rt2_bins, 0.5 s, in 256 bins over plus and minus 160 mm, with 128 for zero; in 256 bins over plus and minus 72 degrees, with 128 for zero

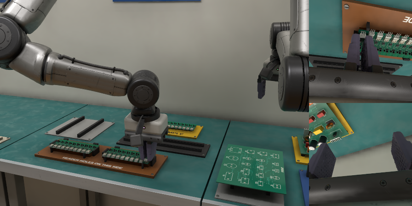R 215 -239 953, 13 -4 -99, 26 97 0, 94. L -50 72 843, 14 -1 -99, 4 100 0, 7. Base. Camera -724 -172 1186, 91 31 -28, 32 -95 0

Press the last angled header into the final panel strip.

0 128 128 128 128 128 128 0 128 128 126 128 128 128 221 128 128 128
